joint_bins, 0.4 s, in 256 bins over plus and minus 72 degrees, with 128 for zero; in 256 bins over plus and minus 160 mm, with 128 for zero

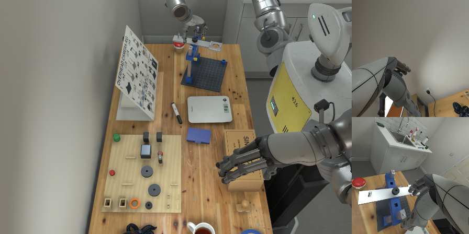R joints 48 111 -69 105 -84 99 -15, 309 -596 295, 5 1 -100, -93 -35 -5, 74, tips 11 4 134, 25 96 136, 7 94 135, -11 43 71. L joints 63 107 4 133 -87 87 -122, 383 287 659, 49 3 -87, -87 -1 -49, 104, tips 9 10 133, 25 -112 135, 6 -113 135, -11 -113 131. Torso joints 923. Base. Camera 571 540 1229, -9 -58 -81, -99 16 0

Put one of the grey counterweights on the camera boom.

135 108 137 143 122 141 142 158 127 129 128 129 129 128 128 128 128 128 128 128 127 127 130 128 128 130 128 255 128 128 128 128 128 128 128 128 128 128 128 128 128 128 128 128
